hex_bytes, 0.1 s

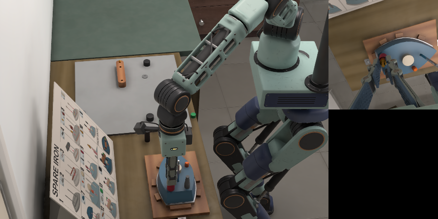R 24 1090 955, 0 100 0, -12 0 99, 15. Base. Camera 1988, 0 66 75, 100 -1 0

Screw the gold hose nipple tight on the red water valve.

7F67FE8037F37FD83DF00800800800
